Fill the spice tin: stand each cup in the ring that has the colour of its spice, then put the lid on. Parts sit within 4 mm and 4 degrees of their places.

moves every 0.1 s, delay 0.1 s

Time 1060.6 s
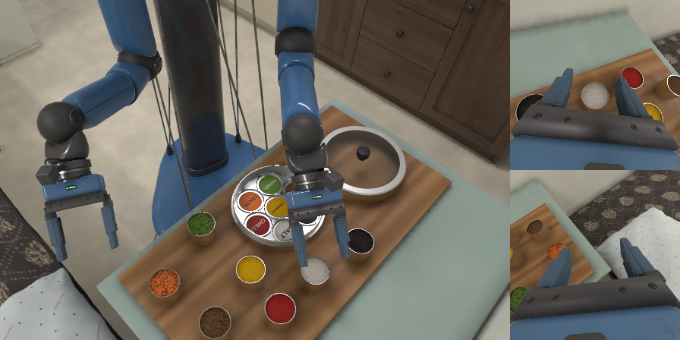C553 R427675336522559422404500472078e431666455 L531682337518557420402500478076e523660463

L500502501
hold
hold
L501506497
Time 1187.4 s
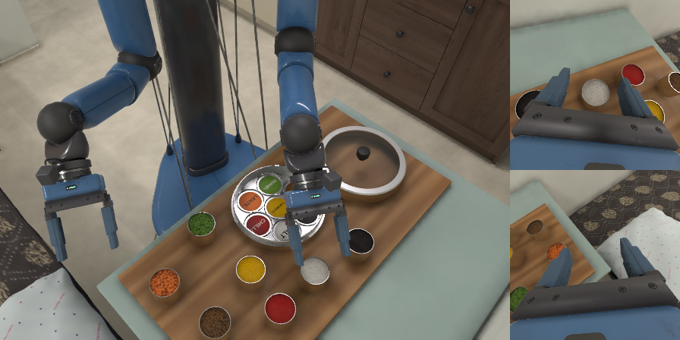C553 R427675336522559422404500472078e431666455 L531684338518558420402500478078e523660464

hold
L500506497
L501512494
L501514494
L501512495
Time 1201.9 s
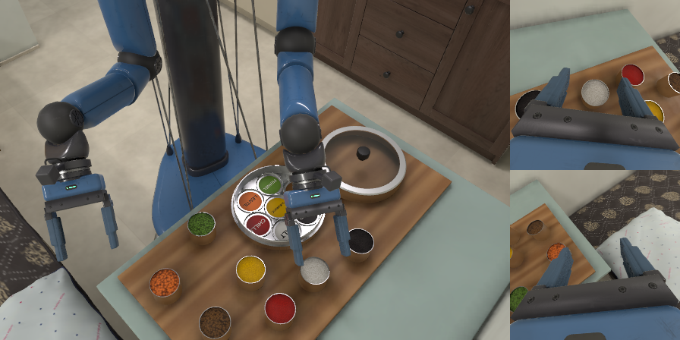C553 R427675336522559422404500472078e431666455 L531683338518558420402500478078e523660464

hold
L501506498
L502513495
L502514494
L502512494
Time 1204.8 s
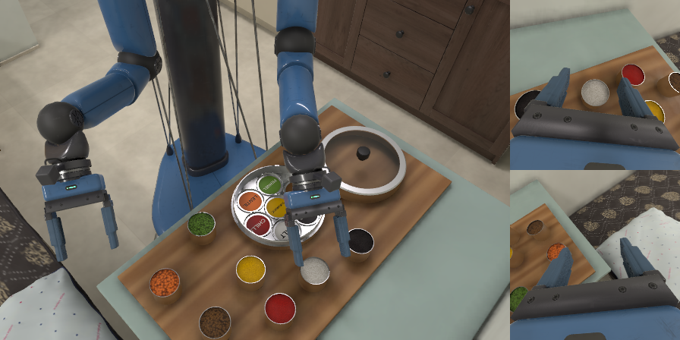C553 R427675336522559422404500472078e431666455 L531685337518558420403500478078e523660464

L501512494
L500509495
L500506497500500501467
L500503499
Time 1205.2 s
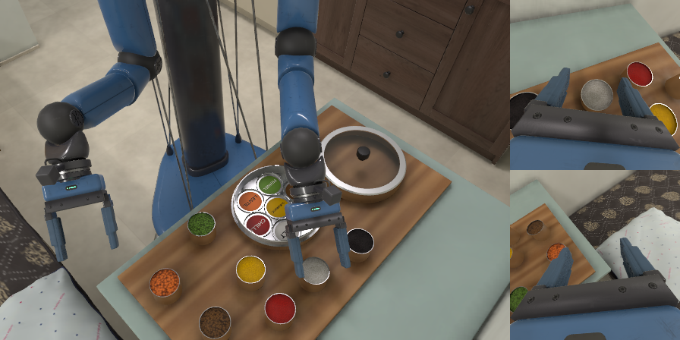C553 R427675336522559422404500472078e431666455 L532690335518558420403500478078e523659462

L501501500
L500500500
L500500500
hold
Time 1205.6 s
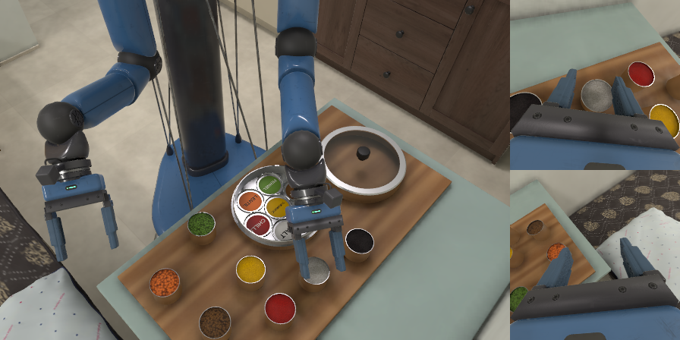C553 R427675336522559422404500472078e431666455 L532691335518558420403500478051e523659461

L500500500
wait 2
L500492500
L500484501500500500533
L499478504
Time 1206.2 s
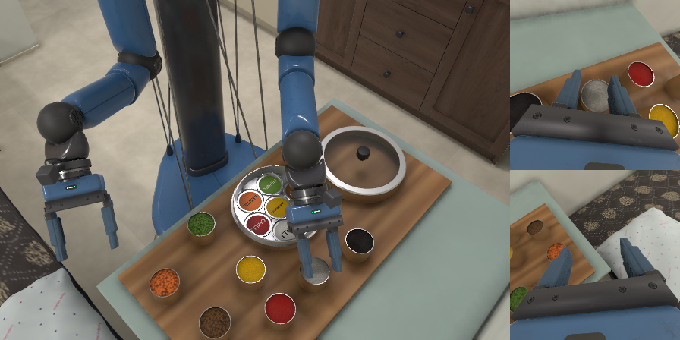C553 R427675336522559422404500472078e431666455 L532691334518558421403500478045e523659461

L498478508
L498489508
L498501506
L499504503
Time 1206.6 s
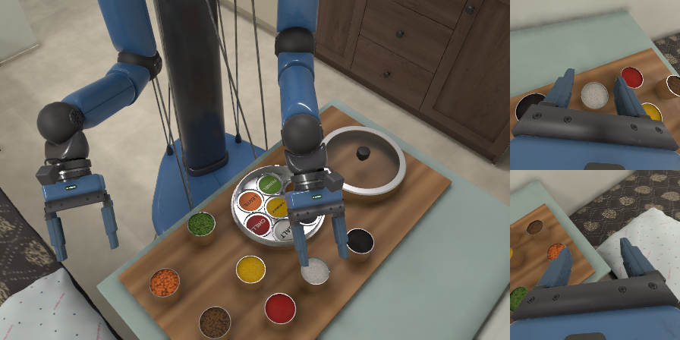C553 R427675336522559422404500472078e431666455 L531682337518558420402500478072e523659463

L500502501
hold
hold
L501506498
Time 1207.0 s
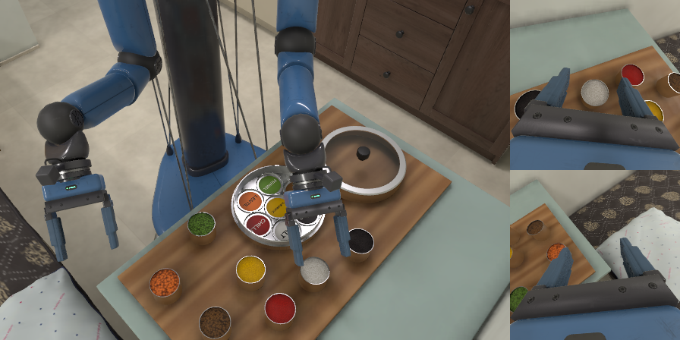C553 R427675336522559422404500472078e431666455 L531683338518558420403500478078e523660464

L502513495
L502514494
L501512494
L501509496
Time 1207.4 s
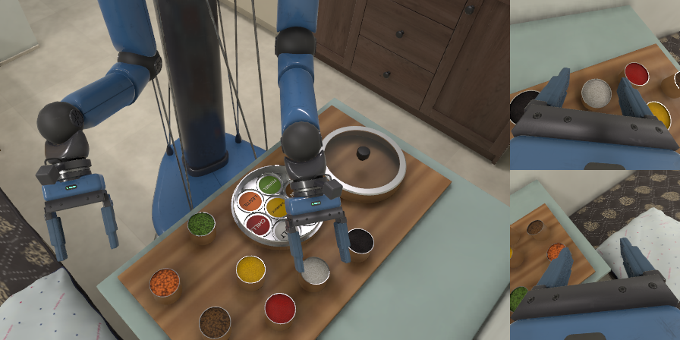C553 R427675336522559422404500472078e431666455 L532688336518558421403500478078e523659463

L500506497500500500467
L500503499
L500501499
L500501500
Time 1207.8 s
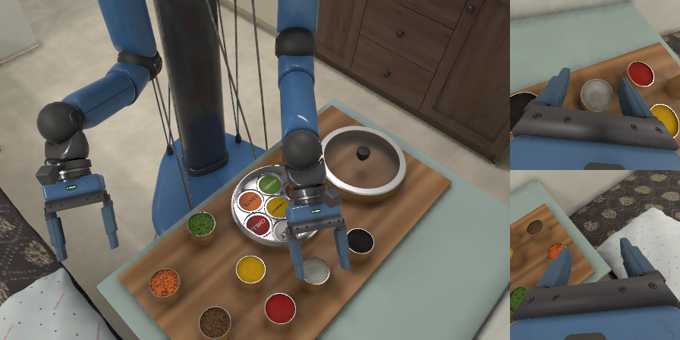C553 R427675336522559422404500472078e431666455 L532691335518558421403500478077e523659461

hold
hold
hold
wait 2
L500492500
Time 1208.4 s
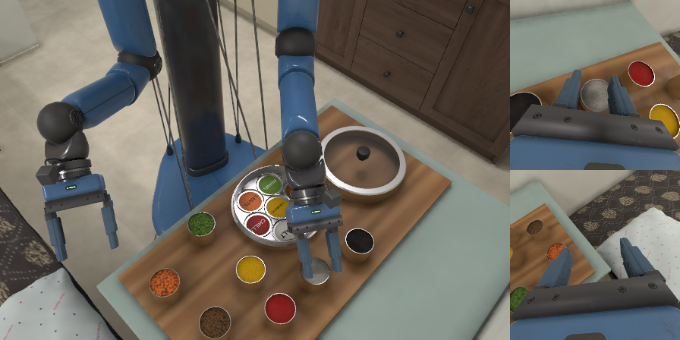C553 R427675336522559422404500472078e431666455 L532691335518558421403500478045e523659461

L500484501500500500533
L499478504
L498478507
L498489508
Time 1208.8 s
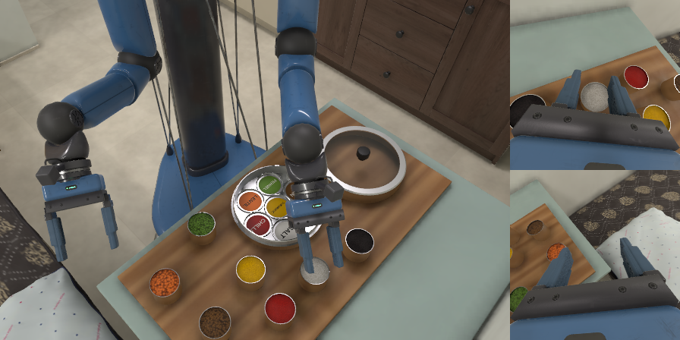C553 R427675336522559422404500472078e431666455 L532685335518558421403500478046e523659462

L499501506
L500504503
L500502501
hold
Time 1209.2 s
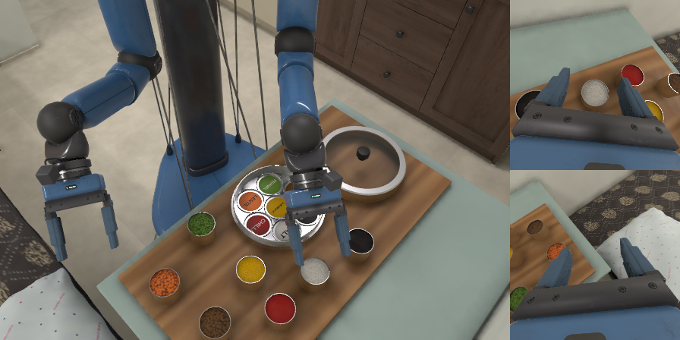C553 R427675336522559422404500472078e431666455 L531683338518558420403500478078e523660464

hold
L500506498
L501512495
L502514493
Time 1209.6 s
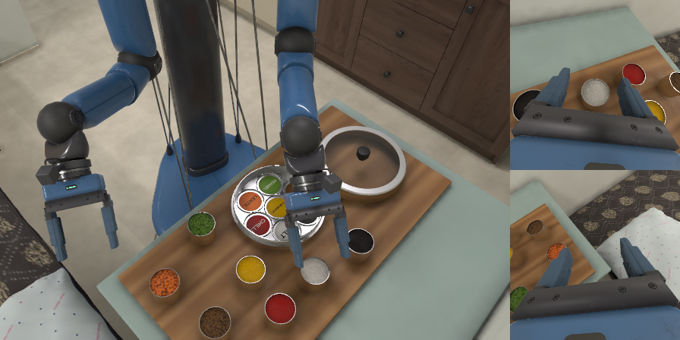C553 R427675336522559422404500472078e431666455 L531686337518558421403500478078e523660464

L502512494
L501509496
L500506498500500500467
L500503499
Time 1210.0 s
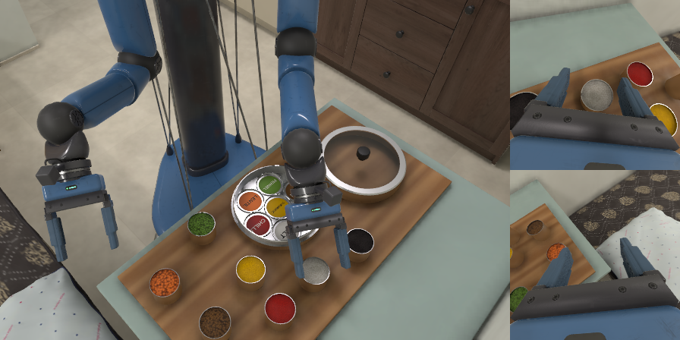C553 R427675336522559422404500472078e431666455 L532690335518558421403500478078e523659462

L500502499
hold
hold
hold
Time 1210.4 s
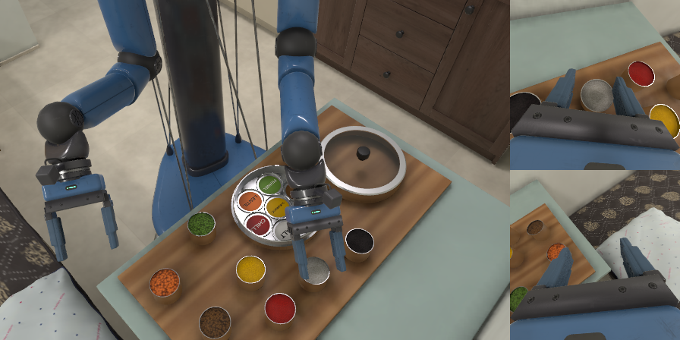C553 R427675336522559422404500472078e431666455 L532691334518558421403500478054e523659461

hold
hold
hold
L500492501
L499484501500500500533
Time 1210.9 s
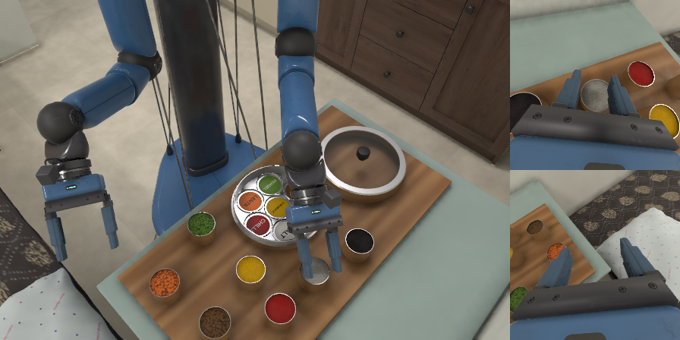C553 R427675336522559422404500472078e431666455 L532691335518558421403500478045e523659461

L499478504
L499478507
L499489508
L498501506
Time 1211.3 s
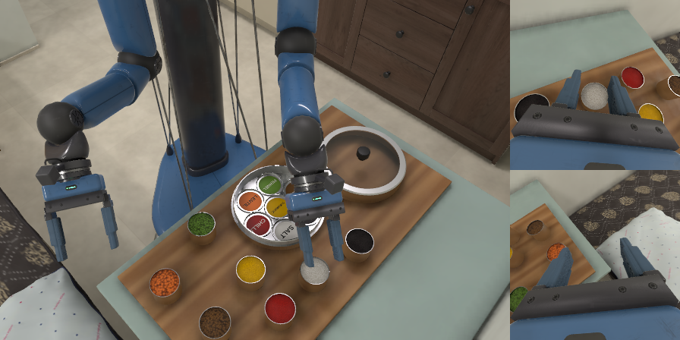C553 R427675336522559422404500472078e431666455 L531682337518558421403500478050e523659462

L499504503
L500502501
hold
hold
hold
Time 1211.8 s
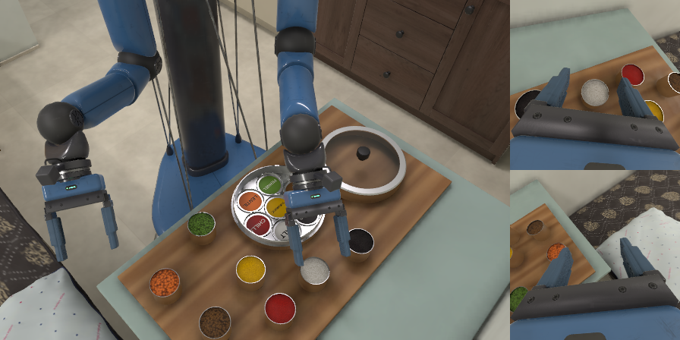C553 R427675336522559422404500472078e431666455 L531683338518558421403500478078e523660464

hold
L501506497
L501513495
L501514494
L501512494
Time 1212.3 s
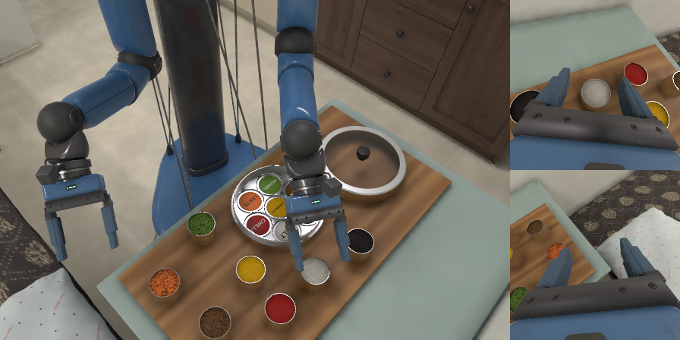C553 R427675336522559422404500472078e431666455 L531687337518558421403500478078e523659463

L501508496
L501506498499500500467
L500504499
L500502499
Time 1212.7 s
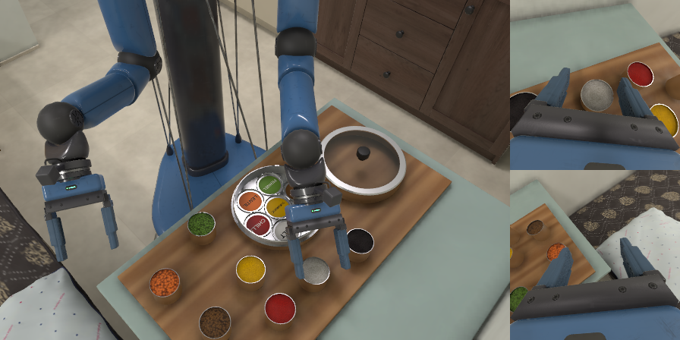C553 R427675336522559422404500472078e431666455 L532691335518557420403500478078e523659462

hold
L500500500
hold
hold
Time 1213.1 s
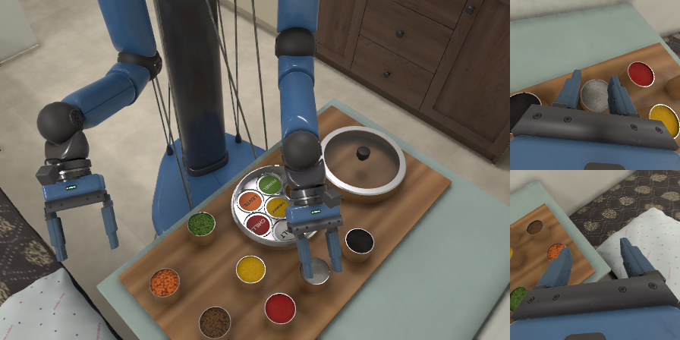C553 R427675336522559422404500472078e431666455 L532691334518557420403500478045e523659461

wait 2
L500492501
L500484501500500500533
L499478504
L498478507
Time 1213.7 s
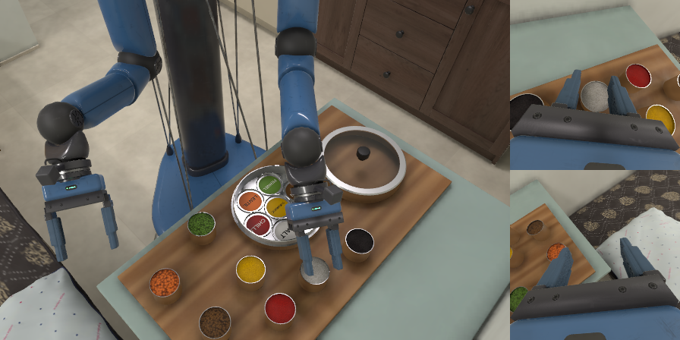C553 R427675336522559422404500472078e431666455 L532688335518557420403500478045e523659461

L498489508
L499501506
hold
L500502501
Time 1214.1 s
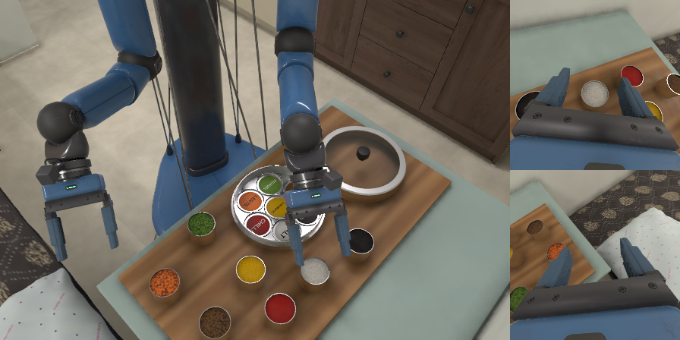C553 R427675336522559422404500472078e431666455 L531683338518557420403500478078e523660464

hold
hold
L500506497
L501512494
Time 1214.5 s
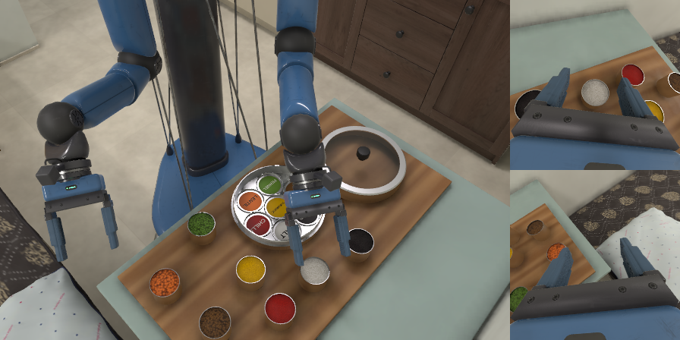C553 R427675336522559422404500472078e431666455 L531684338518557420403500478078e523660464

L502514494
L502512495
L501509496
L500506497500500500467
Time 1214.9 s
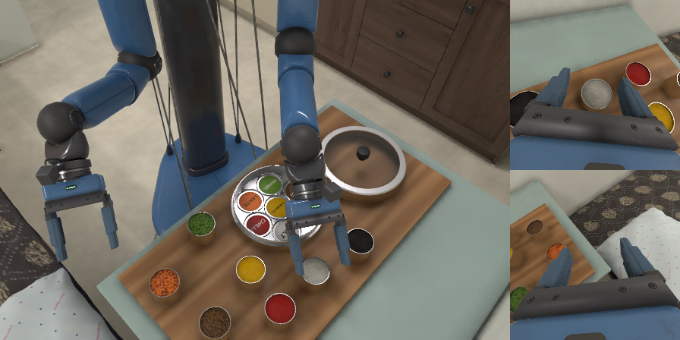C553 R427675336522559422404500472078e431666455 L532689336518557420403500478078e523659462

L500503498
L500502499
hold
hold
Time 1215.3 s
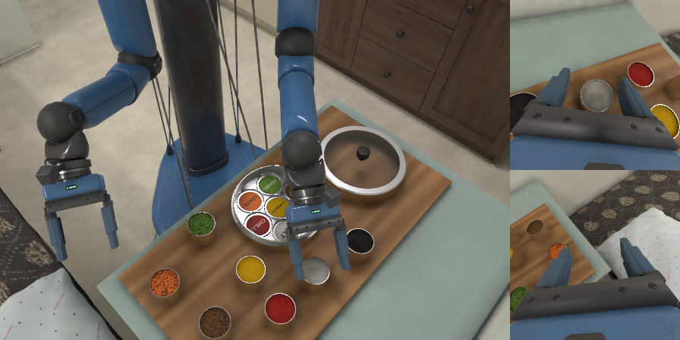C553 R427675336522559422404500472078e431666455 L532691334518557420403500478073e523659461

hold
hold
hold
hold
L500492500
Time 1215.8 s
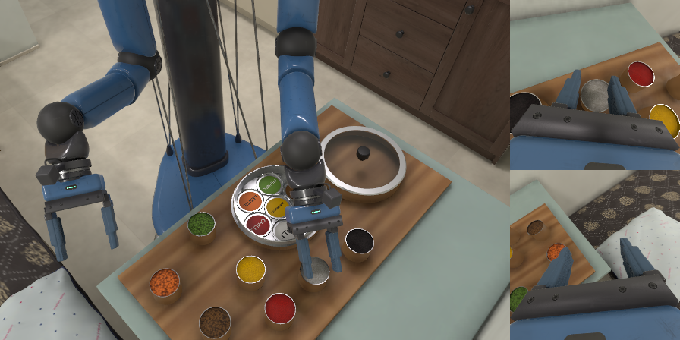C553 R427675336522559422404500472078e431666455 L532691334518557420403500478045e523659461

L500484501500500500533
L499478504
L498478508
L498489508
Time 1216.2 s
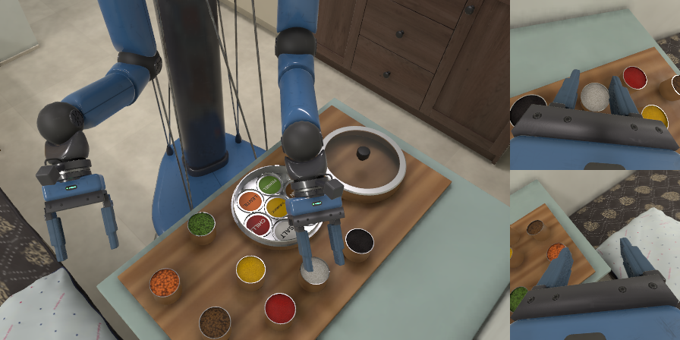C553 R427675336522559422404500472078e431666455 L532684336518557420403500478056e523659462

L499501506
L500504503
L500502501
hold
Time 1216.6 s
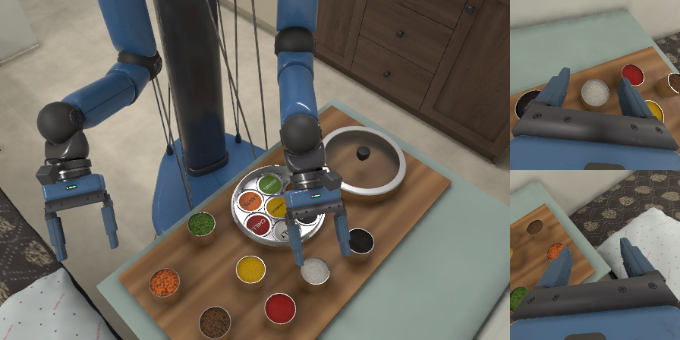C553 R427675336522559422404500472078e431666455 L531683338518557420403500478078e523660464

hold
L501506498
L501512495
L501514493
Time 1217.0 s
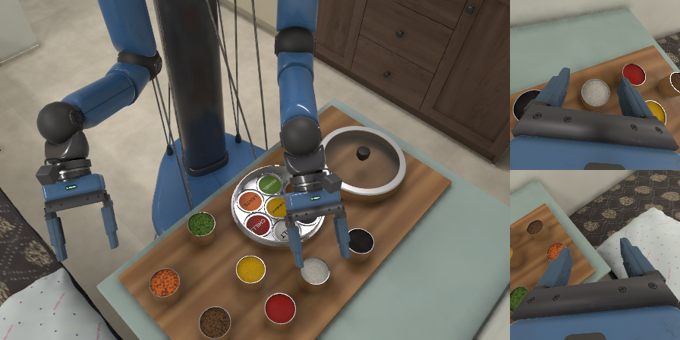C553 R427675336522559422404500472078e431666455 L531685337518558420403500478078e523660464

L501512494
L501509496
L501506498500500500467
L500503499
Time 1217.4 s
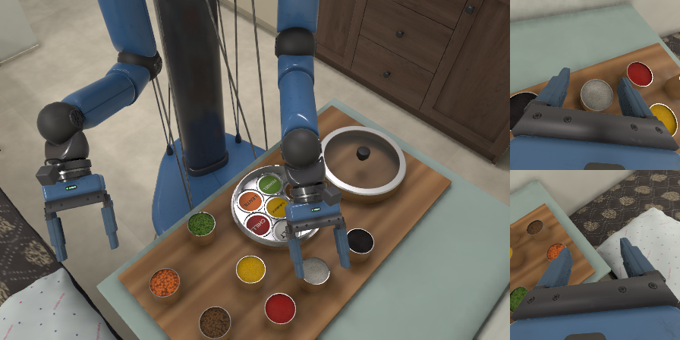C553 R427675336522559422404500472078e431666455 L532690335518558420403500478078e523659462

L500502499
hold
hold
hold
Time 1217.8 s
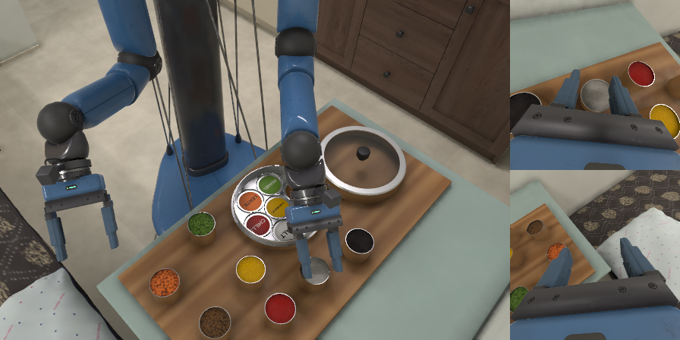C553 R427675336522559422404500472078e431666455 L532691334518558420403500478045e523659461

hold
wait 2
L500492501
L500484501500500500533
L499478504
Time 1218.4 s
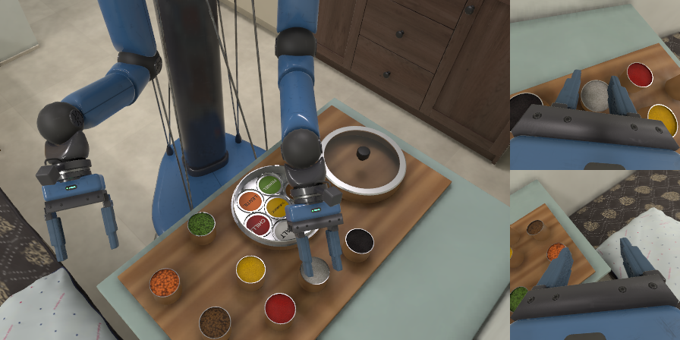C553 R427675336522559422404500472078e431666455 L532689335518557420403500478045e523659461

L498478507
L498489508
L499501506
L500504503
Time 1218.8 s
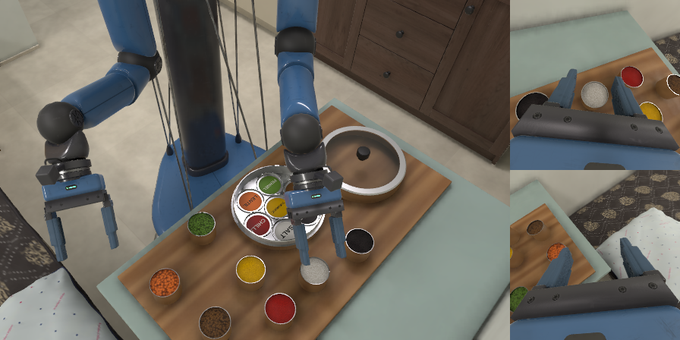C553 R427675336522559422404500472078e431666455 L531682337518558420403500478057e523659463

L500502501
hold
hold
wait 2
L501506497
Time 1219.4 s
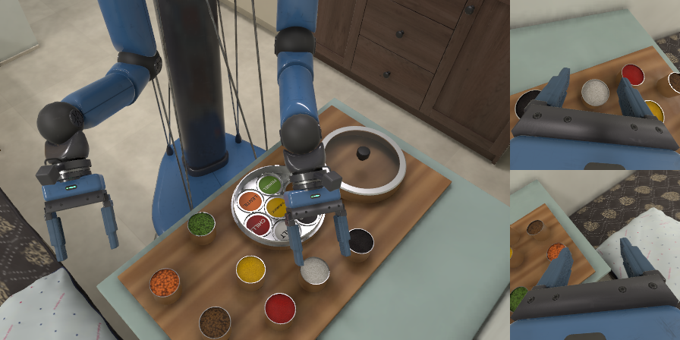C553 R427675336522559422404500472078e431666455 L531684338518558420403500478078e523660464

L501512494
L501514494
L501512495
L501509496
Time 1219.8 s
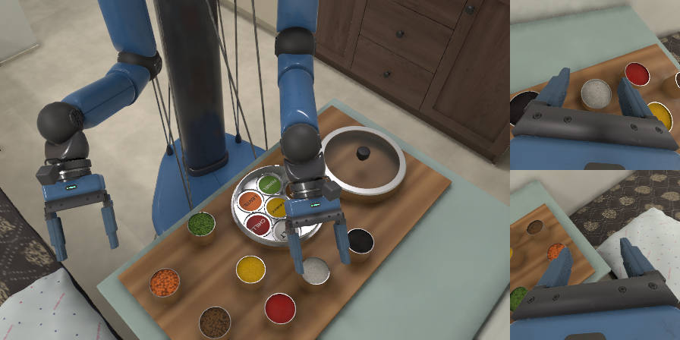C553 R427675336522559422404500472078e431666455 L532689336518558420403500478078e523659463

L501506497500500500467
L500503498
L500502499
hold
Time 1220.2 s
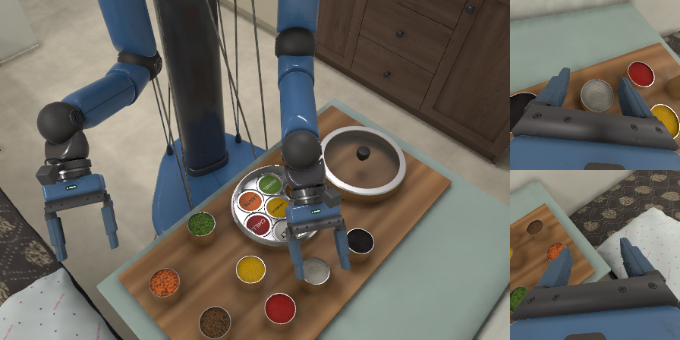C553 R427675336522559422404500472078e431666455 L532691334518558420403500478078e523659461

hold
hold
hold
hold
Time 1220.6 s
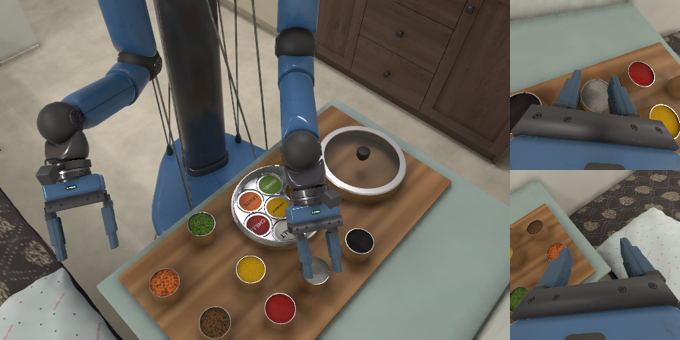C553 R427675336522559422404500472078e431666455 L532691334518558420403500478045e523659461

hold
L500492500
L500484501500500500533
L499478504
L498478508
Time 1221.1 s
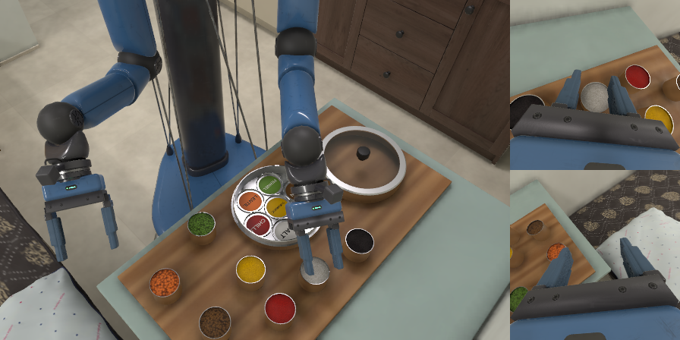C553 R427675336522559422404500472078e431666455 L532687335518558420403500478045e523659461

L498489508
L499501506
L500504503
L500502501
